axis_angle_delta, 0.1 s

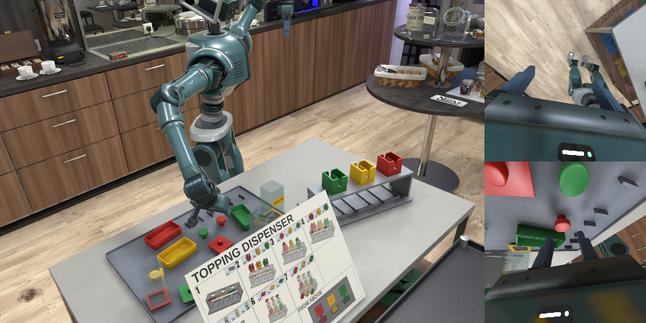R 157 -624 60, 11 56 -82, -98 18 0, 45. L 300 291 430, 0 0 -100, 0 -100 0, 110. Base. Camera 458 -1595 831, -19 84 -50, 98 18 -6

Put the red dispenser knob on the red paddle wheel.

right position: 0.0 0.0 -0.4
left position: 0.0 0.0 0.0
base: 0.0 0.0 0.0
